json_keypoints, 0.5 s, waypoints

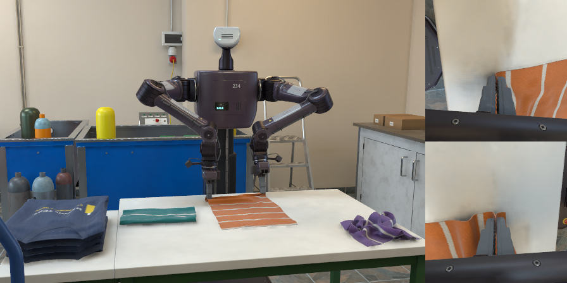R 358 -124 816, 0 0 -100, -100 0 0, 2. L 325 119 823, 37 0 -93, 93 -1 37, 2. Base. Camera 2183 -396 1349, -98 15 -16, 15 99 0
{"right": {"points": [357.3, -124.2, 936.1, 369.1, -124.0, 816.2, 346.6, -123.9, 816.1]}, "left": {"points": [280.1, 120.0, 934.3, 334.9, 119.4, 827.0, 314.6, 119.6, 818.8]}, "base": [0.0, 0.0, 0.000]}

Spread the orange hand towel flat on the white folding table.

{"right": {"points": [352.1, -124.5, 934.5, 372.8, -124.3, 814.5, 331.4, -124.2, 814.5]}, "left": {"points": [276.3, 119.6, 933.7, 340.2, 119.7, 830.1, 302.1, 119.8, 814.7]}}
